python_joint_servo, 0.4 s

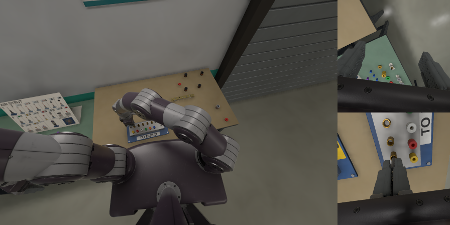R joints -55 52 32 56 0 41 -44, 340 213 106, 0 0 -100, -99 -15 0, 7. L joints 91 10 8 127 0 37 -28, 56 484 309, 0 -1 -100, -89 45 -1, 94. Torso joints 860. Base. Camera 4 -2 867, 46 -5 -89, -9 -100 0
right.servo_j([-0.961, 0.907, 0.556, 0.973, 0.000, 0.708, -0.760])
right.gripper.move(0.007)
left.servo_j([1.587, 0.167, 0.134, 2.209, 0.005, 0.638, -0.491])
left.gripper.move(0.094)
torso.move(0.860)
base.move(0.000, 0.000, 0.000)

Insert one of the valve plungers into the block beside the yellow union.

right.servo_j([-0.959, 0.935, 0.556, 0.958, 0.000, 0.696, -0.761])
right.gripper.move(0.000)
